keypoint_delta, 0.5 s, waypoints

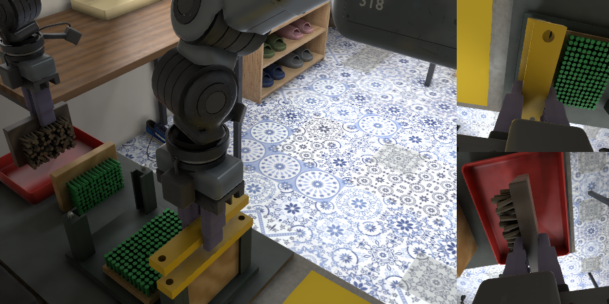R -343 473 753, 0 100 0, -78 0 63, 15. L -35 446 433, 0 100 0, -78 0 63, 25. Base. Camera 1488, 0 60 80, 100 1 0

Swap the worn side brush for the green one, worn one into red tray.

R500530500510500491492500507 L500500500519500484481500515 B500500500
